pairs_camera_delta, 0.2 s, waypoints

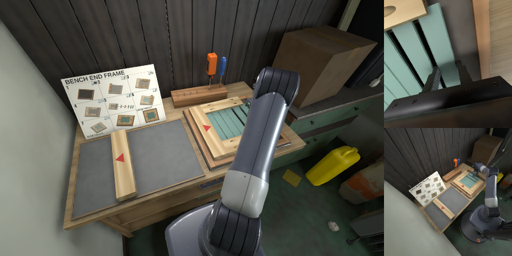R 331 -65 898, 0 66 75, 94 -26 22, 38. Base. Head -20 49. Camera 680, 0 -66 -75

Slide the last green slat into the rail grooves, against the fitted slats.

position x=-5 y=+1 z=-2 rotation rx=+0.1 ry=-0.2 rz=+0.0 grip=-38 | base forward=+0 left=+0 turn_left=+0.0 | head pan=+0.1 tilt=-0.1
